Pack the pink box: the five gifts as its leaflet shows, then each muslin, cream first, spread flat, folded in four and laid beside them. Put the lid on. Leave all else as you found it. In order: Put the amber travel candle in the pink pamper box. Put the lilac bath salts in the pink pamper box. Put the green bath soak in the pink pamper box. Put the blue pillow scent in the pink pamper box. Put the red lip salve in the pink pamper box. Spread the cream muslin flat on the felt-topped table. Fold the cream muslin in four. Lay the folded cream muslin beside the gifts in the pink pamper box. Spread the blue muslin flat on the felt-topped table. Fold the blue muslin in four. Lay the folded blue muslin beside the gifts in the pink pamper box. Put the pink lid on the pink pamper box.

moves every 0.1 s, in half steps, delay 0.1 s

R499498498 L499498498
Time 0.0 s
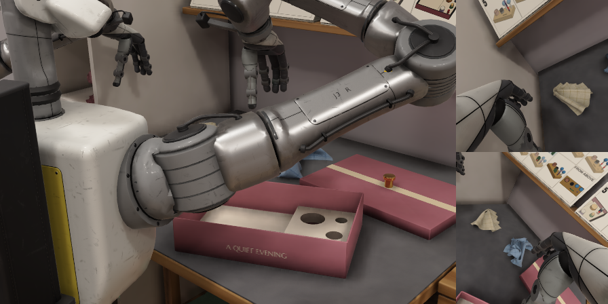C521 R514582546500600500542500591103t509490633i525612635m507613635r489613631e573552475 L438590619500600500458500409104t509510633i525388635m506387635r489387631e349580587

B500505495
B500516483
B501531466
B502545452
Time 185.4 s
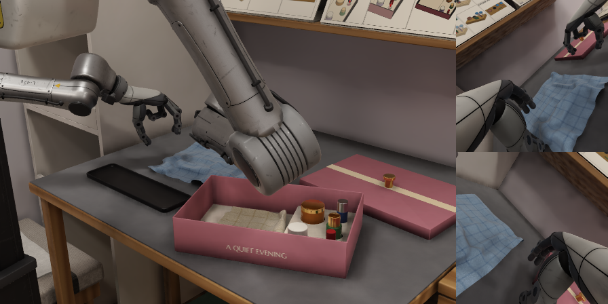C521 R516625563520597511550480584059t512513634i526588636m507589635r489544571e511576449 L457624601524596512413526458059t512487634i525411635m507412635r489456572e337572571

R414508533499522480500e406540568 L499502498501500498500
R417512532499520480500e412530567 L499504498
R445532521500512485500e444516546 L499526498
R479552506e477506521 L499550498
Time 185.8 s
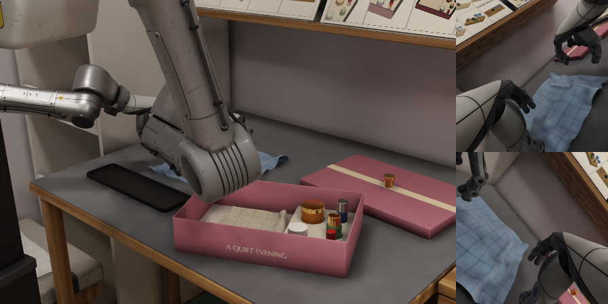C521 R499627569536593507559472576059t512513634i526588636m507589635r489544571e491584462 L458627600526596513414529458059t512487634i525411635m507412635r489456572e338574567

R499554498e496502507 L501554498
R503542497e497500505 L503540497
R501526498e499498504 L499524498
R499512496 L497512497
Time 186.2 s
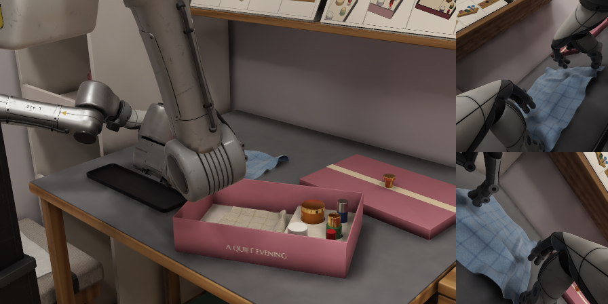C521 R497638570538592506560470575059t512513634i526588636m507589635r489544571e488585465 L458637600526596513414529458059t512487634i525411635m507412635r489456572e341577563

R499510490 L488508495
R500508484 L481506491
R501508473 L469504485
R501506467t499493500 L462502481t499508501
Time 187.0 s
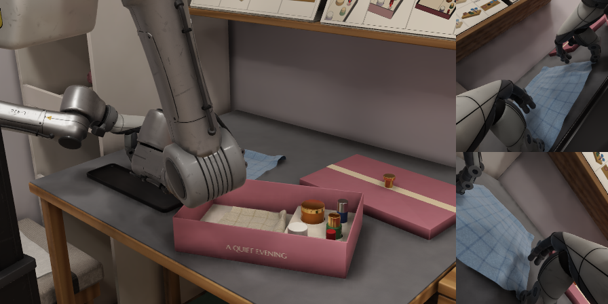C521 R496637564538592506560471575060t512512634i526588636m507589635r489544571e488585459 L450637596526596513414529458060t512488634i525411635m507412635r489456572e334576558

R541440499499498513500t501504500i500495500m500495500e541488491 L497438528496488507500i500505500m500505500
R579472500496494524500t501506500m500495500 L496470555490476515500t501491500
R601492500496490532500t501505500i500495500m500496500 L498490569486470518500t501496500i500504500m500504500
R604492503499490533500t501505500 L498492569486468518500t501496499
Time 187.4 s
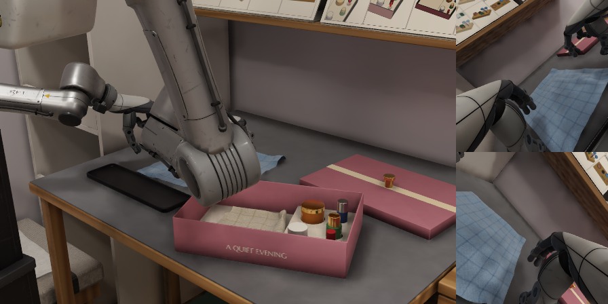C521 R504627564530595505560477576055t512513634i526585636m507585635r489544571e496583457 L449626602520597511417523450055t512487634i525415635m507416635r489456572e333572567

R602492502498492532500t501504500e591460491 L495492567489468520500t500499500
R593492500497492530500t500504500i499498500m500497500r500500499 L494490564491470519500t500493499i500504499m500504499r500500498
R560492499499494519500t500501500i500500499m500499500r500499500 L496492540493480512500t500498500i500501500m500501500r500501500
Rt500501500r500499500 L497496513t500496500i500502500m500502500r500500499
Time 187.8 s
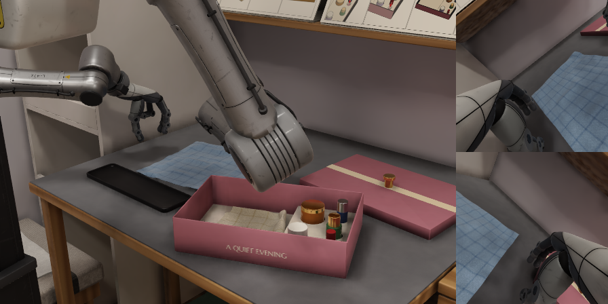C521 R524627565506600504559493581048t513518634i526582636m507582635r489544571e514575454 L448625616506600505428508431049t513482634i525418635m507418635r489456571e341571575

Ri500501500m500501500r500500501 Lt500501501i500498501m500498501r500500501
Rm500501500r500501500 Lt500501500
R497498505502502499500t500498500i500502500m500503500 L504500501502500499500t500503500i500498500m500497500
R496502540505502497500t499495500i500505500m500506500 L533502514505502495500t499505500i500495500m500495500
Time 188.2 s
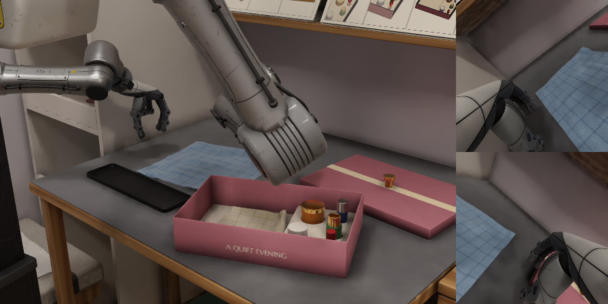C521 R526626565503600504558495581047t513519634i526583635m507582635r489543572e516573454 L447625618504600504431505428046t513480634i525418636m507418635r489456571e342571576

R492504579511504493500t499494500i500506500m500506500 L562504525510504491500t499506500i500494500m500494500
R489504600514504490500 L577506531511506489500
R488502603513504488500e469512587 L579506531513506486500
R487500601513504488500e472506588 L578506529513506486500
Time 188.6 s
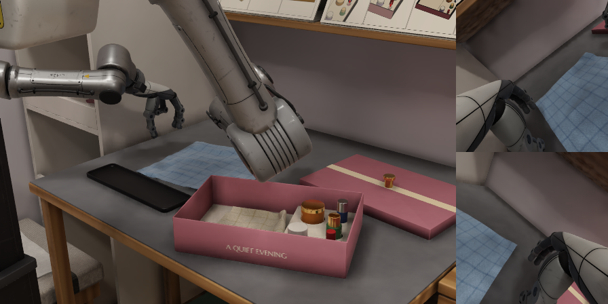C521 R525627579507599510560488579058t513514634i526588636m507588635r489544571e511576465 L458626623509599509429512430058t513486634i525412636m507412635r489456571e351573577

R489500598515504488500e467504587 L577504527513506486500
R489502598515504488500e463500588 L580504529513506486500
R489506592514502490500 L574508528513506486500
R491528560511502493500 L548530518
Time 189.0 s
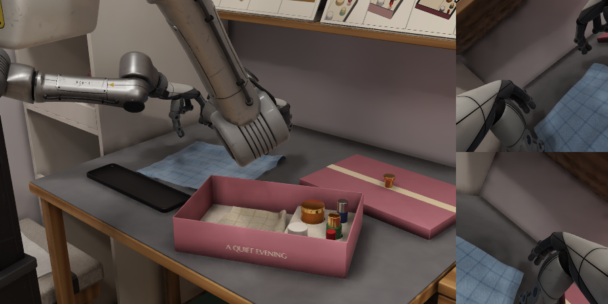C521 R524628600515597519560476576059t512513634i526589635m507589635r489544571e505577483 L475628630518597516428524435059t512487634i525411636m507411635r489456572e365575577

R495552522 L518552504
R498552499 L501552496501500498500
R498536494 L497536495
R501518496 L497520497
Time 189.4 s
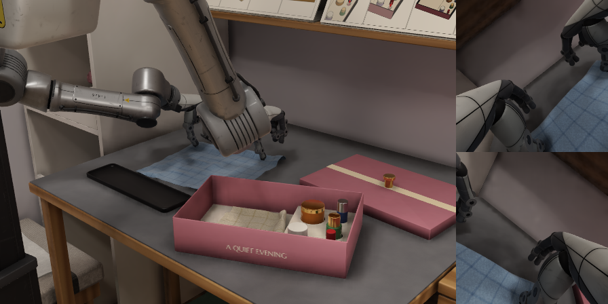C521 R523636609518596523560471574059t512513634i526589635m507589635r489544571e499577492 L482636633522596519428529437059t512487634i525411636m507411635r489456572e374577573

R499506496 L497508497e504498501
R490506484 L487506483
R480504470 L475506467t500503500
R472504458t499495500e498514459 L465504453
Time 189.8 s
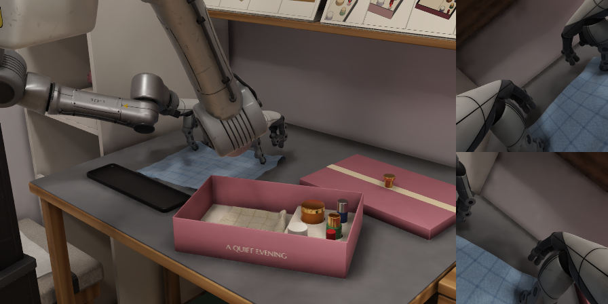C521 R522638607518596523560471574055t513517634i526589635m507589635r489544571e498577491 L481638631522596519428529437055t513483634i525411636m507411635r489456572e373577572

R473502453t499492501 L460502451t499508501
R477502461t499492501 L467502461t498510501
R485502473t498491500 L478504473
R492504486t499491500 L488506487t499509500
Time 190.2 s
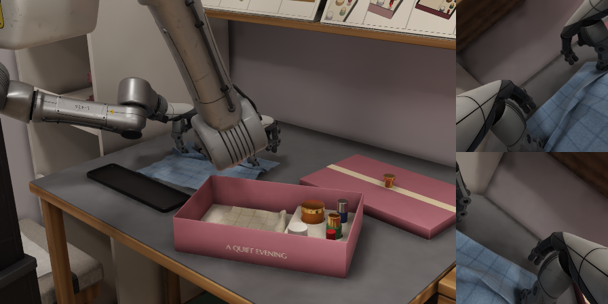C521 R517638600518595523560470574056t513517634i526589635m507589635r489544571e497580483 L474638623522596520428530437056t513483634i525411636m507411635r489456572e365580566

L494506493t498510500
Rt499491500
Lt498511500
R498506494t498490500 L494506493
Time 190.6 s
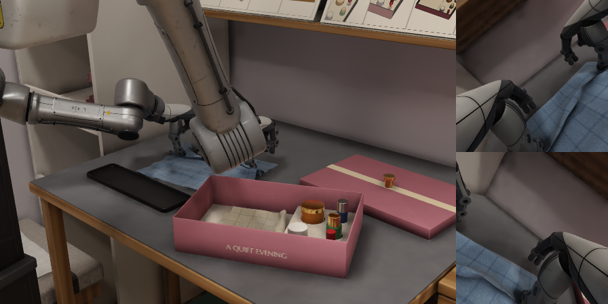C521 R516638598518596523560471574057t513516634i526589635m507589635r489544571e497581481 L473638621522596519428529437056t513483634i525411636m507411635r489456572e363580565

R494508487 L485508481t498512499
R491510480t498489500 L477510469t498513499
R493500481 L481500474t498514499
R500488492t498487500 L491488490
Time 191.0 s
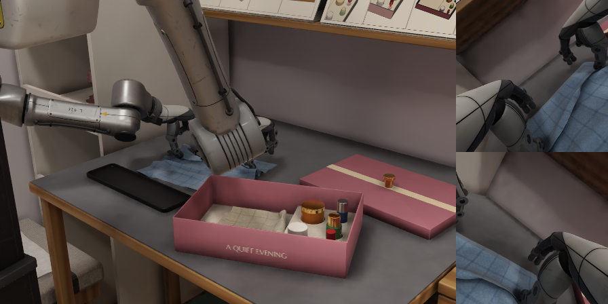C521 R515638597518596523560471574055t513517634i526589635m507589635r489544571e496581480 L471638618522596519428529437056t513484633i525411636m507411635r489456572e361581563

R513474511t498489500 L508474514t498511500
R524464529t500499500 L524464535t500499501e520482544
R534476543500498500500t501507500 L537476552t501492501e539478552
R537498546t501508500 L542496557t502490501e553482544
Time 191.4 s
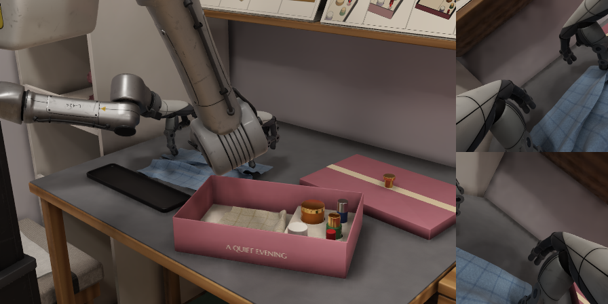C521 R517634599518596523560471574068t511504634i526589635m507589635r489544571e498580481 L472634620522596519428529437070t511497634i525411636m507411635r489456572e361580566

R527522532t501507500 L530520542t501493500
R512534513 L513534519
R502528501 L501530502
R499514498 L499516496
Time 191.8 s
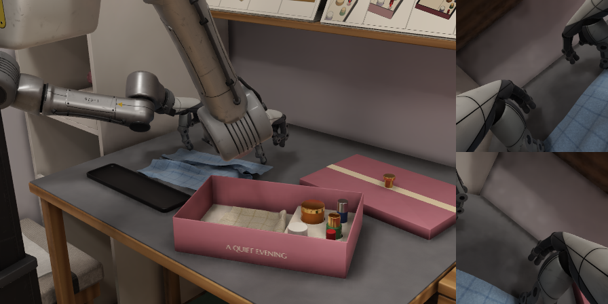C521 R523638606518596523560471575060t512513634i526589635m507589635r489544571e499578489 L479638630522596519428529437060t512487634i525411636m507411635r489456572e370578571

R505514505 L506514509
R515512517t500498500 L516512523
R524514527 L525514539
R531514533e508484539 L530514550
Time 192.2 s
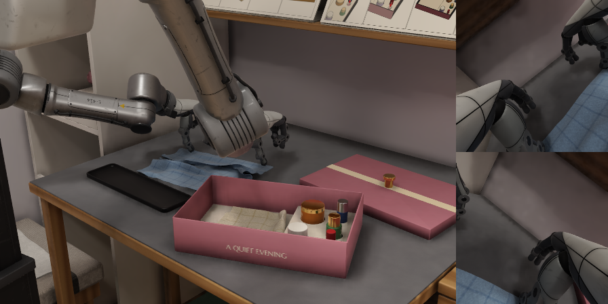C521 R523638607518596523559471575062t512510634i526589635m507589635r489544571e499577492 L480638631521596519428529437062t512490634i525411636m507411635r489456572e373577572

R534514534t501505501e508482539 L531514556t501495501
R534514534t501508501 L529514556t501492501
R528514526t501510501 L523516548t502490501
R524508519t502513501 L516508535t502488501
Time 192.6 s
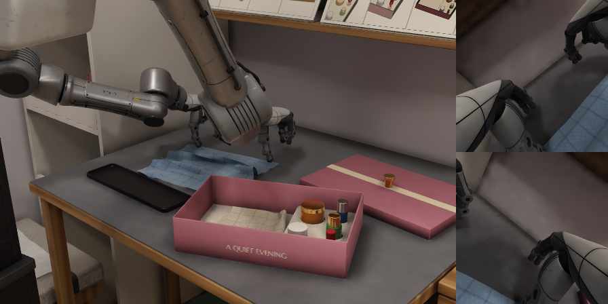C521 R528638614517596522560473576067t511505633i526589635m507589635r489544571e501573500 L486638640520596518428527436068t511495634i525411636m507411635r489456572e383572578

R517474510t502514501 L508472523t502486501
R510436497t501505500i500498500m500498500 L499436511505498495500t501496500i500501500m500502500e464492522
R498436453498500501500t500499500i500495500m500495500 L464436481500496500500t500502500i500505500m500505500e431496520
R486464407491498506500t500500499m500495500 L425462452493492506500t500501500
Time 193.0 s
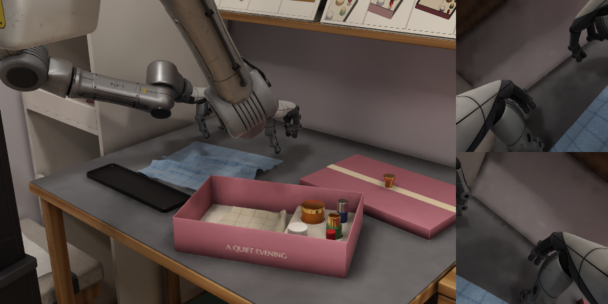C521 R532633617517596522560472575055t513517634i526588636m507589635r489544571e503572500 L489633646521596518428528436056t513484635i525411636m507412635r489456572e383570583

R484484384488496509500t500500499i500500499m500499500e534514402 L406484440488490509500t501496500i500505500m500504500
R488492383488496509500t501509499i500497499m500497499r500500499e535504406 L407490444489490511500t501496500
R491498389486496510500t500501500i500498500m500498500r500499500 L410496449487490514500t500500499i500501500
R492500390484496510500i500500501m500499500 L413498451487490514500t500496499i500503499m500503499r500500499
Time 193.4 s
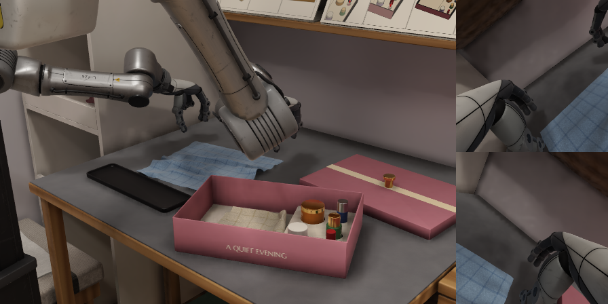C521 R530627596512598516560480578051t513517633i526585635m507585635r489544571e510575480 L471627635515598514431520430050t513483634i525417636m507417635r489456572e364572582

R490498391484496510500t500506499i500497500m500496499r500500499 L410496447487490514500t500499500i501500500m500501500r500501500
R489494395486496510500t500501500i500499500m500500501r500501500e526488419 L414494448487490514500t500497500i500501500m500501500e435496490
R490496430490498509500i500499500m500501500 L443496465t500499500i500499500m500499500
R494500470m500502501r500500501 L477500485495498505500m500499500
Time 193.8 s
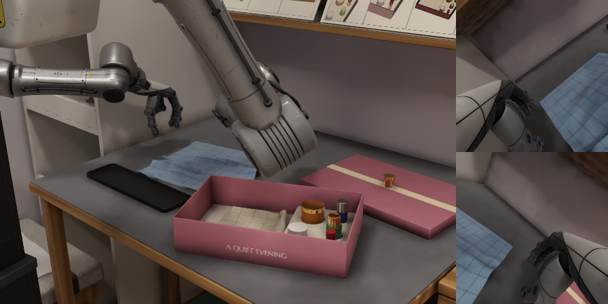C521 R528627574505600507559491581043t514522633i525582635m507581635r489543570e515574461 L453626625506600506436508424047t513482634i526418635m507418635r489457571e349572578

Li500499500r500499500
hold
hold
hold
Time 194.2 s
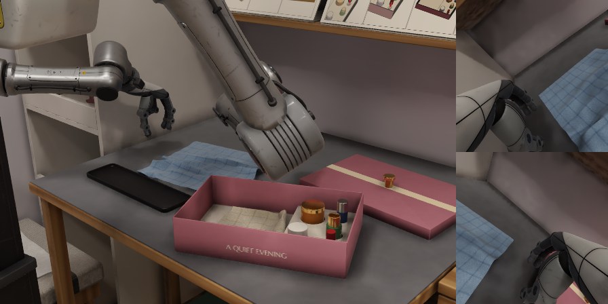C521 R528627571503600504559495581047t514520634i526583635m507583636r489544571e516574459 L451626624503600504436505423047t513481634i526418635m507418635r489456571e347572578

R498496494 L497496495
hold
hold
hold
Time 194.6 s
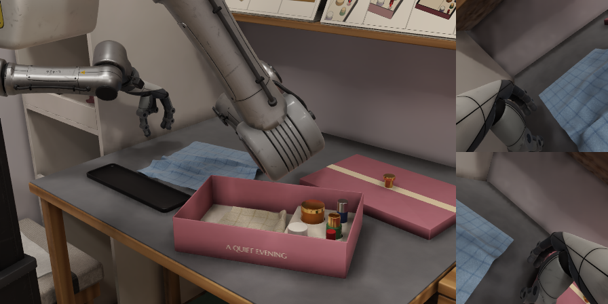C521 R528626570503600504559495581047t514520634i526583635m507583636r489544571e516574459 L450626623503600504436505423047t513481634i526417635m507418635r489456571e347571578

R501502543507500494500t499496501i500503500m500503500 L534504518507506494500t499504500i500496500m500496500
R502504586512502491500t499493500i500506500m500506499 L567506536511510489500t499506500i500494500m500494500
R504506609513504488500t499494500 L585508546513512486500t499506500
R504508611515504488500m500503500e469506595 L586508550513512486500
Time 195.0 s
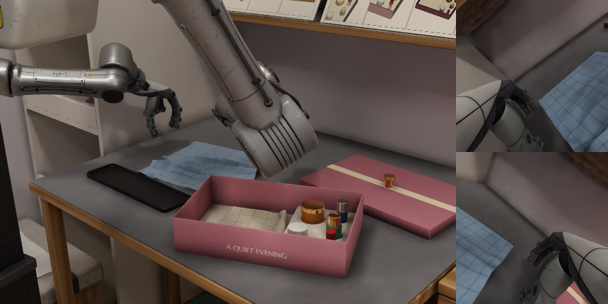C521 R528627579506599508559490580053t513516634i526585635m507586636r489544571e514575466 L457627627507599508434511426053t513484634i526414635m507414635r489456572e352572579

R502506609517504487500e469500595 L585508548515512486500
R502506603517504487500e467496594 L580508543515512486500
R502520586516504490500e463494586 L569520535513510486500
R503536565512504491500e464494574 L553536527510508489500
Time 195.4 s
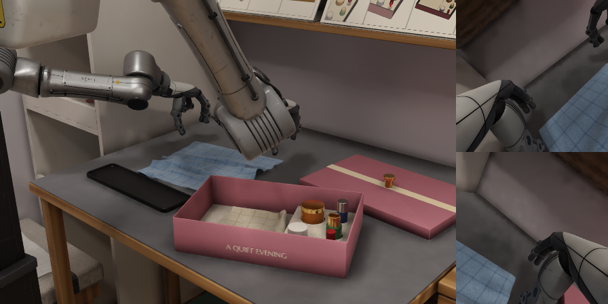C521 R530629602515597518560477577059t512513634i526588635m507589635r489544571e507575486 L475629638517597516429523433059t512487634i526412635m507412635r489456572e367572582

R499544535 L528546513
R499542511 L509542504
R499526496 L499526498501500498500
R501510498 L499510498
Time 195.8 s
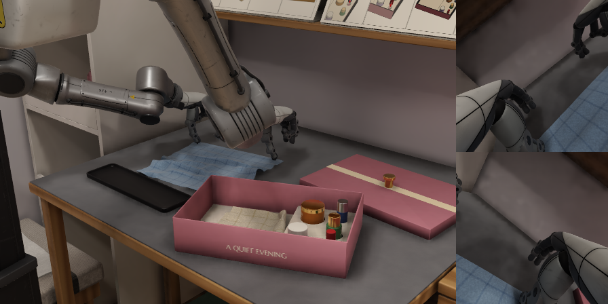C521 R530638612519596522560471575059t512513634i526588635m507589635r489544571e501575496 L483638642521596519428528437059t512487634i526411635m507412635r489456572e378573578

R508508508 L507506511
R518508520 L516506523
R523508525 L520508530
R523504523 L517502526t500500501
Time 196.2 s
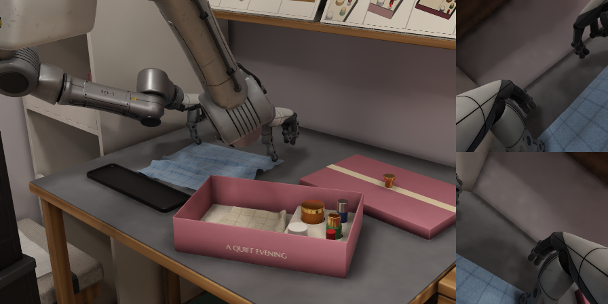C521 R531638613518596522560471575062t512510634i526588635m507589635r489544571e501573499 L484638644522596519428529437060t512488634i526411635m507412635r489456572e381572579

R516472512t501504501 L509470518
R504440499502500499500i500498500m500498500 L499438504t501496500i500502500m500501500e467486531
R476444465497498503500t501505500i500495500m500495500e523508455 L475444469497494503500t501495500i500505500m500505500
R449474433490496509500t501505500m500495500e513516441 L452474434490488509500
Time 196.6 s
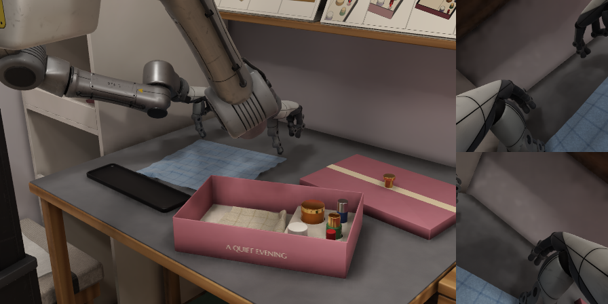C521 R534633617518596522560472575059t512513634i526588635m507588635r489544571e503572500 L486633648522596519428529437060t512487634i526412635m507412635r489456572e381570584

R439494417486496510500i500496500m500496500e504520437 L439494419485484512500t499500500i500501500m500501500
R439500417485496512500i500499500e501516442 L442500420485484514500t500493500i500503500m500502500r500500499
R440504421483496513500t500507499i500496500m500496499r500500498 L443504424484484517500t500499500i500501500r500501500
R440504423481494513500t500502500i500499500m500499500r500499500 L443504426484484517500t500498500m500501500
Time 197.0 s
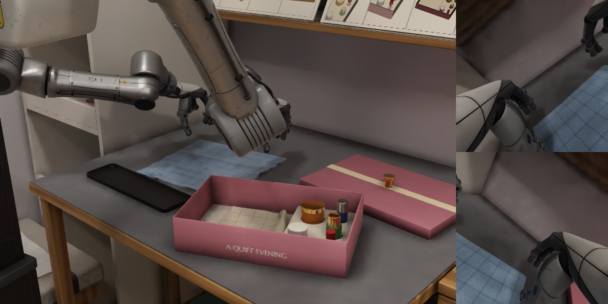C521 R523629601511598514560482578049t513517634i526583635m507583635r489544571e505576486 L475629633513598512433518428052t513484634i526416635m507415635r489456571e369573580

R440504421481494513500r500500501 L443504426483484515500m500501500
R443502424483496513500m500502500r500500501 L446502429485484514500
R460500451t500499500i500501500 L464500451490490511500e486508485
R484500479495498503500 L486500479r500499500
